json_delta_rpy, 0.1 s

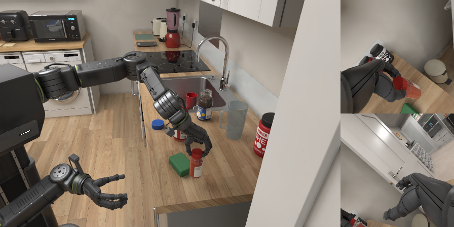R 471 137 133, 64 77 0, 77 -64 0, 66, tips 13 1 105, 17 79 106, 4 79 105, -11 79 102, -23 80 90. L 588 373 158, 1 0 -100, -82 -57 0, 31, tips 12 -18 104, 19 -61 105, 6 -62 105, -9 -36 47, -18 -35 43. Camera 875 -180 680, -50 70 -51, 81 58 0

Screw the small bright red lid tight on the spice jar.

{"right": {"position": {"x": 7.9, "y": 11.4, "z": 0.0}, "rotation": {"roll": -0.1, "pitch": 0.0, "yaw": -2.1}, "grip": 0.82, "thumb": {"thumb_x": -0.9, "thumb_y": -1.1, "thumb_z": -1.0}}, "left": {"position": {"x": -7.8, "y": -21.7, "z": 4.4}, "rotation": {"roll": 0.0, "pitch": 0.5, "yaw": 3.3}, "grip": 0.20}}
